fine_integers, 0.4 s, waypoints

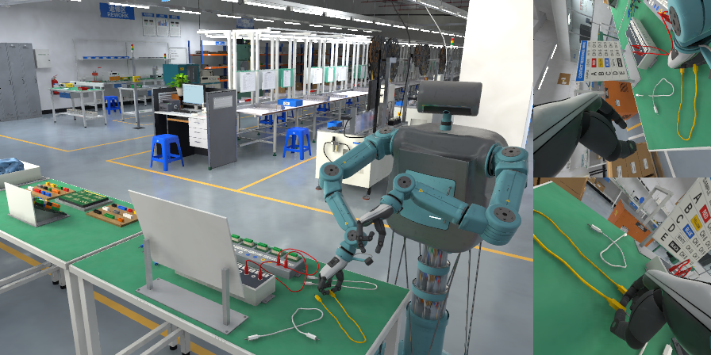R 518 -111 10, 0 0 -100, 95 -32 0, 0, tips 18 35 106, 19 56 107, 7 44 69. L 550 65 264, 41 40 -82, -70 71 0, 15, tips 15 -26 124, 16 -68 125, 7 -44 74. Base. Camera 1548 744 832, -62 -73 -28, -76 65 1
51769,-11107,965,25537,18237,-48,0,1755,3512,10584,1881,5608,10744,660,4350,6876,55040,6517,26359,-9771,23665,3047,1453,1450,-2619,12431,1553,-6784,12549,654,-4361,7413,0,0,0

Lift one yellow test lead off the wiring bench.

51811,-11064,8338,25586,18295,-61,0,1968,5169,9599,2197,4048,9737,662,4352,6488,55033,6517,26359,-9771,23665,3048,1433,1496,-2629,12485,1548,-6762,12548,650,-4374,7424,2,-27,-1
